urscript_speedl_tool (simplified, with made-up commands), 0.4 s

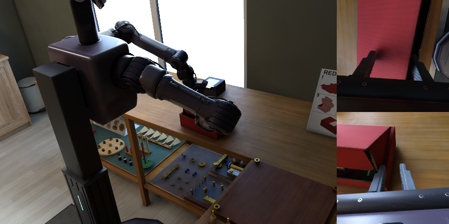R 154 851 1325, 42 61 67, 85 0 -53, 26. L 69 819 1447, 30 95 2, -64 21 -74, 65. Base. Camera 1723, -6 49 87, 99 12 0

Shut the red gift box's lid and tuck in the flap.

right: speedl(in_tool([0.000, 0.000, 0.001, 0.00, 0.00, 0.00]), a=5)
right: rq_move(194)
left: speedl(in_tool([-0.005, 0.025, 0.027, 0.26, -0.10, 0.03]), a=5)
left: rq_move(107)
set_base([0.000, 0.000, 0.000])
